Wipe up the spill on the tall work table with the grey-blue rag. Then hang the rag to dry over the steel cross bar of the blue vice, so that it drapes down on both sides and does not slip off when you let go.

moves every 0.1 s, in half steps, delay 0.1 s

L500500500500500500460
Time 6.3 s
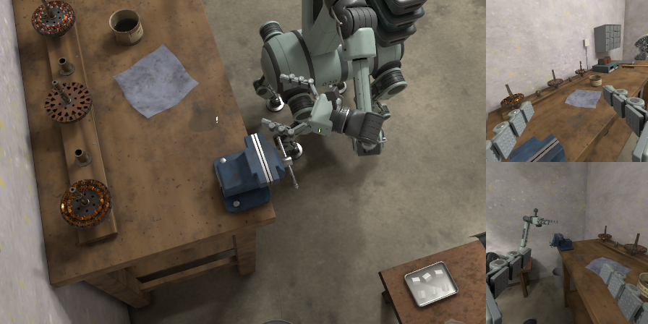C566 R487743543500507400403523502116e478822621 L513746404408507538537495593116e588819411

L491506508499498496460
L477516522495498488460
L462528538493496480500
L449538552493494474500
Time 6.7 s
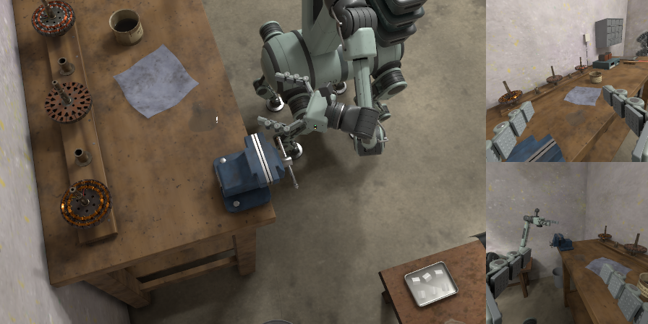C566 R487743543500507400403523502116e478822621 L509748407408514536536494593113e589818410

L442544561491492471460
L440548562489494469460
L440548562491494468460
L440548562491492468474
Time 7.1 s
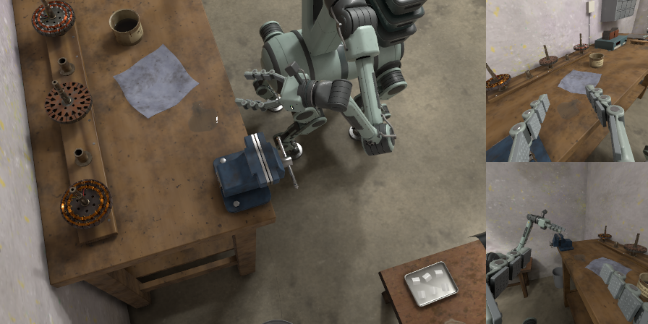C566 R487743543500507400403523502116e478822621 L496758420412537530530493595061e593811407

L442548561489492469500
L443550560491494471500
L446550554491494471500
L446550554491492471500e504300517
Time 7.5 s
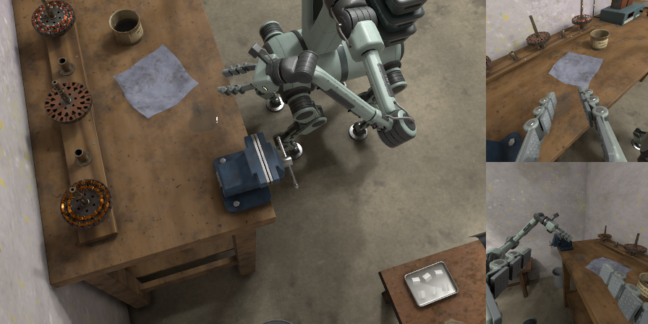C566 R487743543500507400403523502116e478822621 L483769434422559522523494597042e599785403

L446550557491492471500e467314532
L442554561494494471500
L443552560492494472500
L445552558492494472500
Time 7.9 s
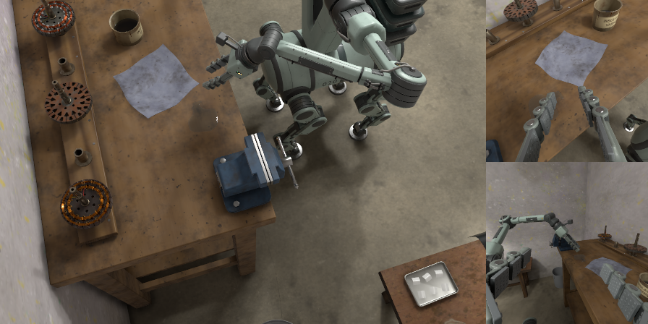C566 R487743543500507400403523502116e478822621 L471781446437576513516497599042e593743410

L449548552492494475500
L460536540494496481500
L475520527496498490500
L489508512
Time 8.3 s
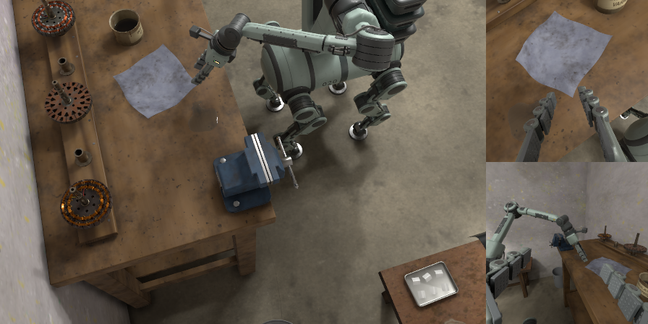C566 R487743543500507400403523502116e478822621 L461791456451587506512500599042e571723422

hold
hold
L491512502
L483524502
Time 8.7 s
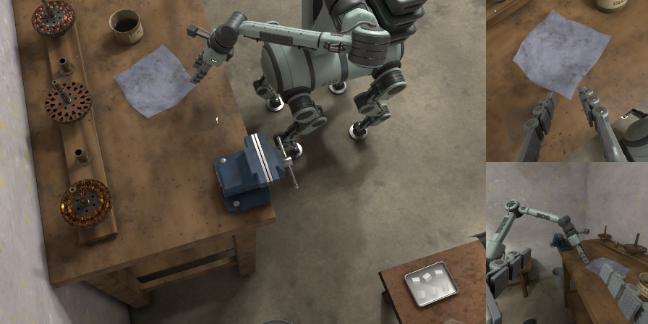C566 R487743543500507400403523502116e479822621 L460791457451587505512500599042e569722423

L477534501e469516492
L476534502e466526485
L480532501e472520489
L486528502e480510499
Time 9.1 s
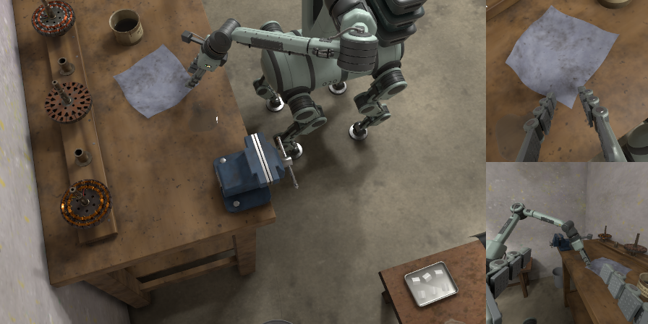C566 R487743543500507400403523502116e479822621 L456799457451587505512500599042e562725422

L493524501
L498520501
L501512502
L503510500
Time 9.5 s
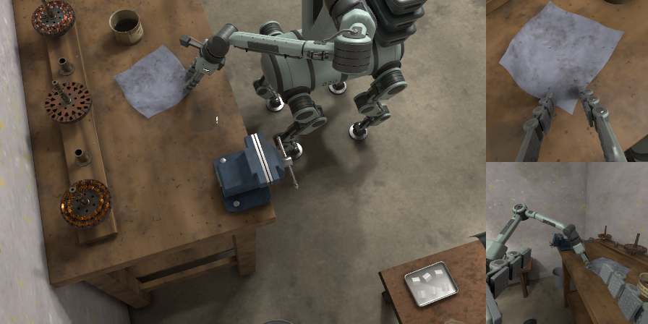C566 R488743543500507400403523502116e479822621 L454803458450587505512501599042e559726422

hold
L502510499503500497490
L502510499503500497490
L503510500500500497490
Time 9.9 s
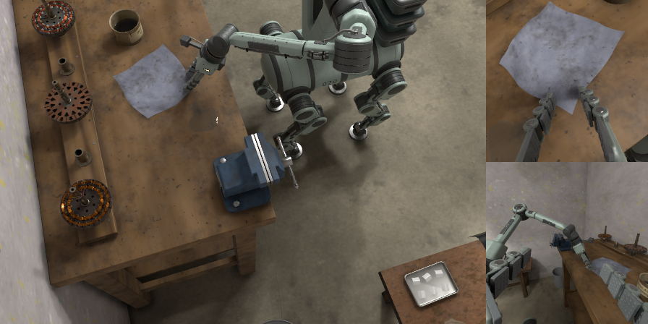C566 R488743543500507400403523502116e479822621 L454803457450587505512501599042e560726422

L501510502500500497500
L501510502503500497490
L502510499503500497490
L502510499502500499490
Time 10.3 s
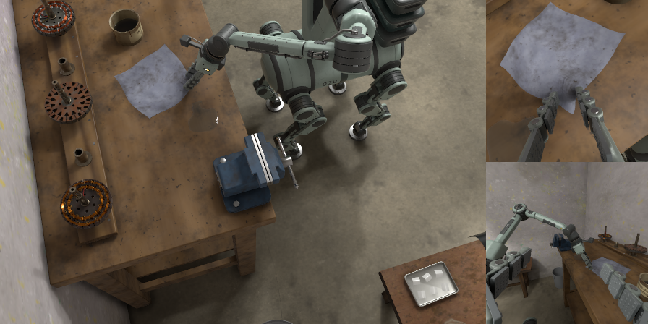C566 R488743543500507400403523502116e479822621 L454803457450587505512501599032e560726422

L501510502500500497490
L501510502502500496490
L501510502503500497490
L502510499502500499490
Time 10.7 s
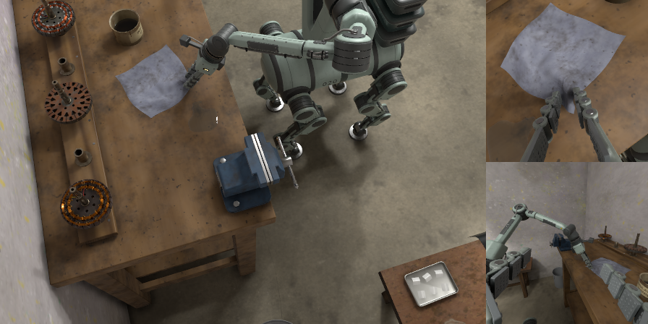C566 R488743543500507400403523502116e479822621 L454803458451587505512501599022e559726422

L503510500502500499490
L503510500502500499494
L502510499500500497493
L502510499500500497493
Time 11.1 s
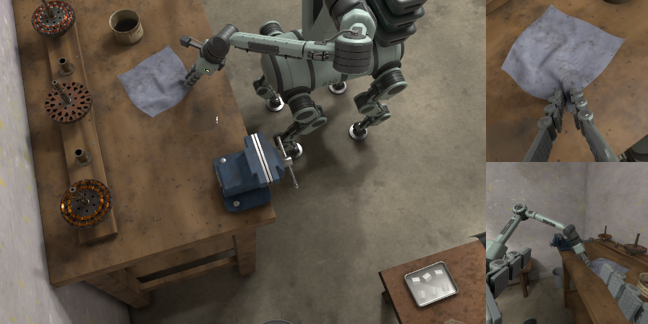C566 R488743543500507400403523502116e479822621 L454803457450587506512500599011e560726422

hold
L503506500502498499495
hold
hold
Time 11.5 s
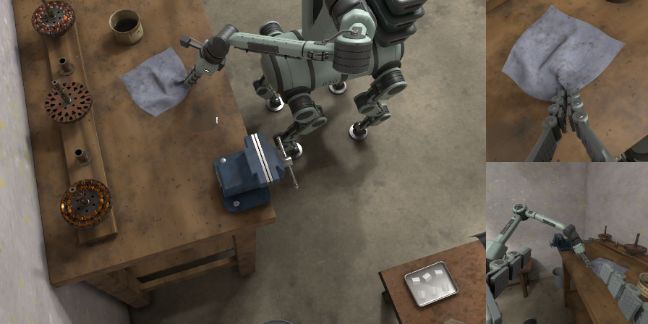C566 R487743543500507400403523502116e479822621 L454803457451587506512500599002e560726422

L500506500
hold
hold
L504506478
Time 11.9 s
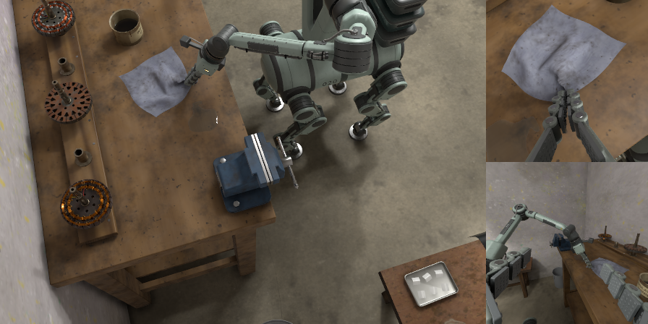C566 R487743543500507400403523502116e479822621 L454803457451587506511500599002e559726422

L508506454502496499500
L510506436502494499500
L511506427499492498500
L511506424499492498500
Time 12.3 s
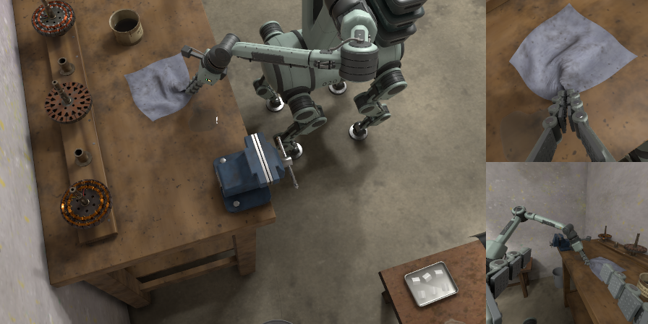C566 R487743543500507400403523502116e479822621 L456803447451587505509499600002e563729418

L513506423499492498500
L513506423499492498500
L513506423499492498500
L512506426500492497500e521528482
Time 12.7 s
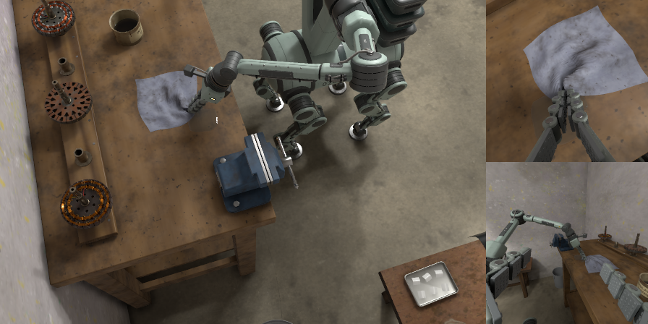C566 R487743543500507400403523501116e479822621 L458803431450587502503500600002e570734414

L512504434500492497500
L511504461499490498500
L508504493499488498500
L508504530499486498500
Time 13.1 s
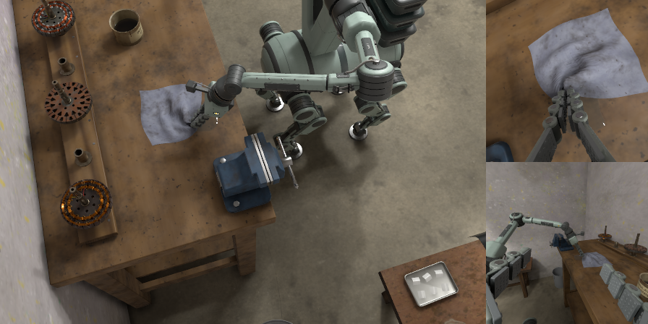C566 R487743543500507400403523501116e479822621 L460803421451587499497500600002e574738411

L509504556500486500500
L513504555502486499500
L519504537502486499500
L528504505502486499500
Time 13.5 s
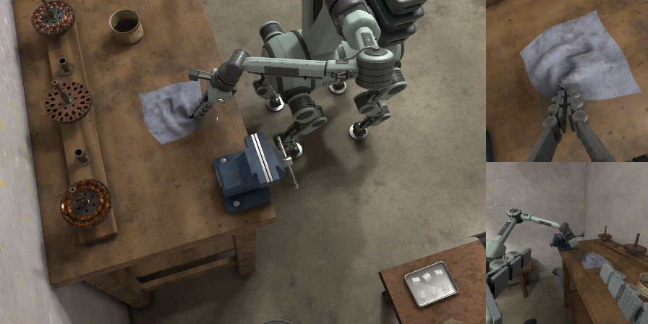C566 R487743543500507400403523501116e478822621 L462803430451587493487500599002e573732415

L537504476502484499500
L541504456502484499500
L543506455500484497500
L535506483500488497500e528514492
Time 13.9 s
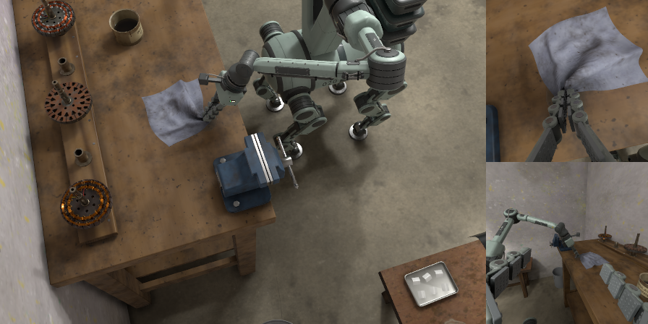C566 R487743543500507400403523501116e479822621 L470803425452587488476500597002e580733415

L525504513
L517504544
L514506559
L519504547
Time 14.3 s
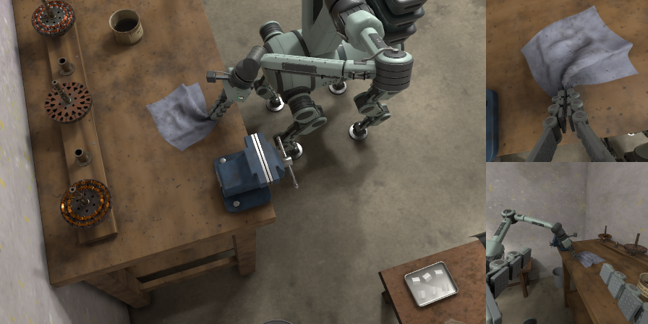C566 R487743543500507400403523501116e479822621 L475803430453587486472500596002e584733414

L528504520
L545502490502498499500
L561498476
L573488484500494503500
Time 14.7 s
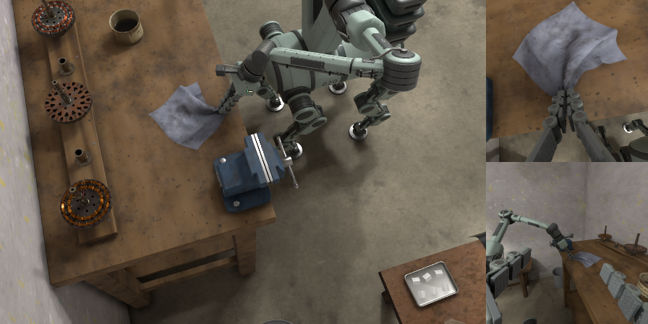C566 R487743543500507400403523501116e479822621 L482803432453587486472500596002e589734414

L578480499498490504500
L572476507497490505500e565570489
L562478507497492503500e551576485
L559474507497490503500e548550498
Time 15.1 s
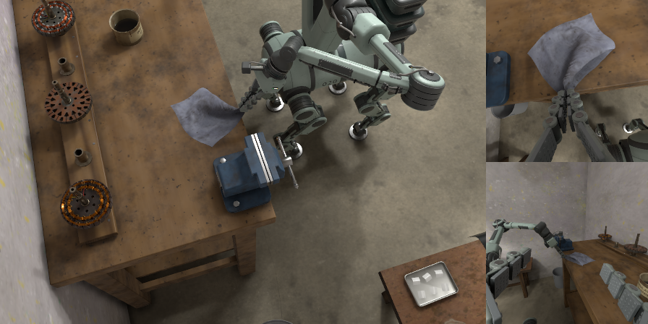C566 R487743543500507400403523501116e479822621 L498799432449584483467499594002e606749411

L562456504497488505500e559508523
L561438503495486507500
L554420498495482507500
L544408496497480505500
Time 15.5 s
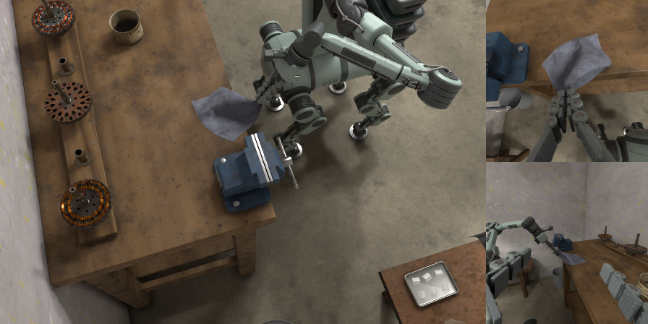C566 R487743543500507400403523501116e479822621 L510788433447581475458500591002e619754414

L536400496495480507500
L533400495495480507500
L532402494495482507500
L530408495497484508500
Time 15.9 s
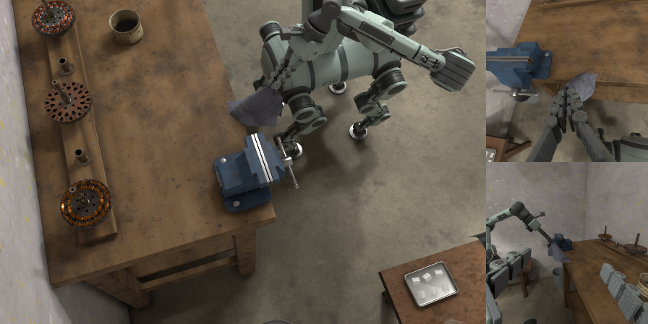C566 R487743543500507400403523501116e479822621 L518766432447577465445501584002e625746422

L523428496498486507500
L514452498498490504500
L506478498
L502496499498498501500
